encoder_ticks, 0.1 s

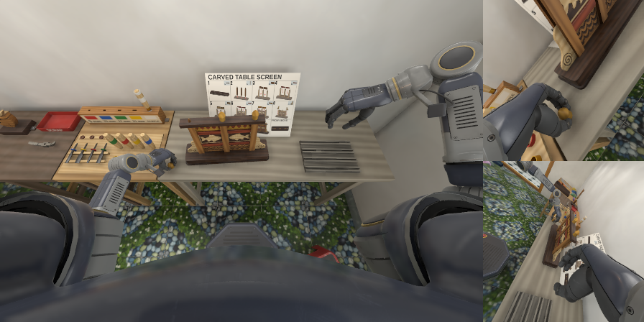R joints 70 71 -62 84 107 -98 -64, 439 -310 308, 1 9 -100, 17 98 9, 33, tips 14 23 124, 23 71 125, 6 71 125, -10 40 66, -21 39 60. L joints 97 39 -99 86 57 -48 -32, 439 337 17, 0 0 -100, -93 37 0, 15, tips 14 -31 124, 24 -59 125, 6 -61 125, -10 -40 64, -21 -39 58. Torso joints 646. Base. Head 0 62. Camera 97 0 708, 47 0 -88, 0 -100 0
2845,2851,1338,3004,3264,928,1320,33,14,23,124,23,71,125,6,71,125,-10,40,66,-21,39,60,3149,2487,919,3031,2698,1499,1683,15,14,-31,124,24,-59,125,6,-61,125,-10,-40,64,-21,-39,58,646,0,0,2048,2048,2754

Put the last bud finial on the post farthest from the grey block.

2845,2851,1338,3004,3264,928,1320,32,14,23,124,23,71,125,6,70,125,-10,40,66,-21,39,60,3151,2492,922,3043,2697,1489,1692,0,16,-42,122,22,-53,123,6,-56,123,-10,-40,61,-20,-39,56,646,0,0,2048,2047,2754
